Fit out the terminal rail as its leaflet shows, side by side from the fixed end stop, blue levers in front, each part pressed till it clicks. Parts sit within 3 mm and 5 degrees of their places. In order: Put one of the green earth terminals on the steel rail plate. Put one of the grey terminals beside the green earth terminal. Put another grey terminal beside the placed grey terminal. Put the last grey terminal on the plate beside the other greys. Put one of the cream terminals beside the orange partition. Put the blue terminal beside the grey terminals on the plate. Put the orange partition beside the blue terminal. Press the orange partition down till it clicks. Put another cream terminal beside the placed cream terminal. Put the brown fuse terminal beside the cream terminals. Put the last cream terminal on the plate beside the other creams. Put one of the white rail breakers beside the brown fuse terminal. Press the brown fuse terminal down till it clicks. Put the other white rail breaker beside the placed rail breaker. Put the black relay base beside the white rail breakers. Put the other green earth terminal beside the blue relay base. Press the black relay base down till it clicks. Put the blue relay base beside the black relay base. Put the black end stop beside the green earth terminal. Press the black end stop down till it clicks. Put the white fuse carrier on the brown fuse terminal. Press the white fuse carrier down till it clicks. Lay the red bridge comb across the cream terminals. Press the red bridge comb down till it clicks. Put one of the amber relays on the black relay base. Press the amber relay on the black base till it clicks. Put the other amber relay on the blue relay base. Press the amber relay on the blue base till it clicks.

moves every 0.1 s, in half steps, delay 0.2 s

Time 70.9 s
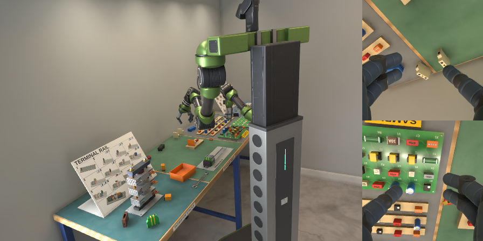C517 R578648727500600499465499406052t500465646i512534647m488534647e617634650 L494647727495594534406507468052t500535645i512466646m488466646e527619632

hold
L500500497
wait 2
B500499501
B501495502
B502489504
B503483507
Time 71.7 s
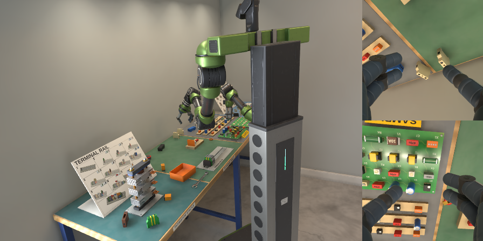C517 R578648727500600499465499406052t500465646i512534647m488534647e618634651 L494648727495594534406507468052t500535645i512466646m488466646e527620632

B504477509
B505471511
B506465513
B507461516
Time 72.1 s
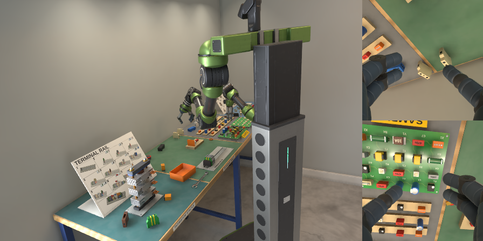C517 R580648730500600499466500406052t500465646i512534647m488534647e621634655 L496648729495594534406507466052t500535645i512466646m488466646e531619635

B508456518
B509451519
B510446521
B511443523
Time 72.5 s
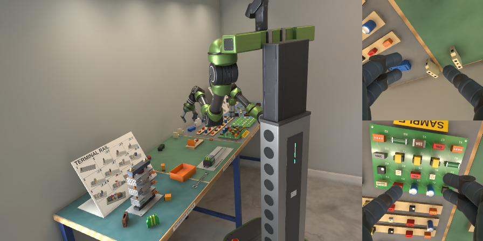C517 R587648741500600499471500404052t500465646i512534647m488534647e634634670 L504648736493594534408507462052t500535645i512466646m488466646e545619645

B512439524
B512436525
B513433527
B513431528
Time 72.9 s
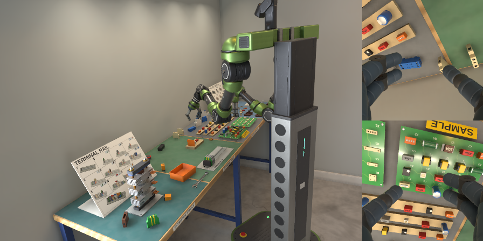C517 R596648757500600499478499403052t500465646i512534647m488534647e647634690 L513648746491594533411507456052t500535645i512466646m488466646e560619658

B514429528
B514427529
B514426529
B514426530
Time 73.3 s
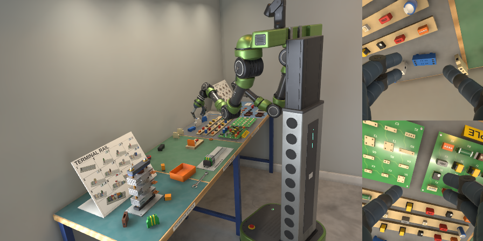C517 R604648776500600499486499401052t500465646i512534647m488534647e661634713 L523648758488594532415507448052t500535645i512466646m488466646e577619675

B514426530
B515426530
B514427529
B514428528
